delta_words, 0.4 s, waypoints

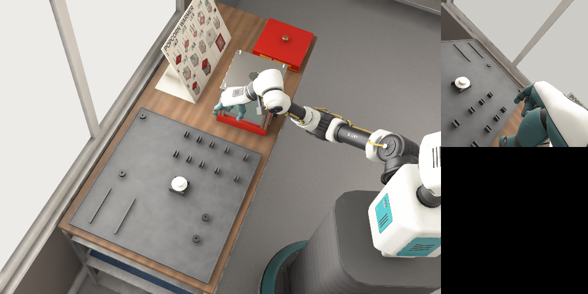R 128 1316 915, -9 100 -3, -99 -8 11, 44, tips 15 6 124, 15 87 125, 6 43 75, -10 40 66, -21 39 59. Base. Camera 1583, 7 86 51, 100 -8 0

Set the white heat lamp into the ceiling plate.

R left 55 down 55 near 56 tipaway 1 ccw 4 tipright 1 close 18t501516499i501484499m500500498r500501498l500500500 B500500500
